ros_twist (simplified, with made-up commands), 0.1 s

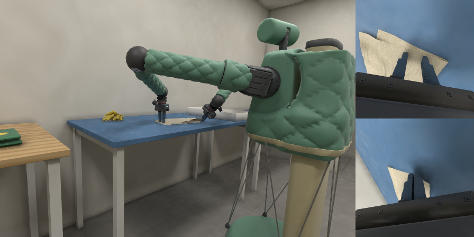R 632 -83 821, 68 -9 -73, -73 4 -68, 2. L 756 225 815, -5 -1 -100, 100 1 -5, 30. Base. Camera -354 1129 1040, 72 -68 -14, -69 -73 4

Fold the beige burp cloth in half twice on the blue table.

right_twist: {linear: {x: 0.000, y: 0.000, z: 0.000}, angular: {x: 0.00, y: 0.00, z: 0.00}}
right_gripper: {position: 0.002}
left_twist: {linear: {x: 0.016, y: 0.004, z: 0.008}, angular: {x: 0.00, y: 0.00, z: 0.00}}
left_gripper: {position: 0.030}
cmd_vel: {linear: {x: 0.000, y: 0.000}, angular: {z: 0.00}}
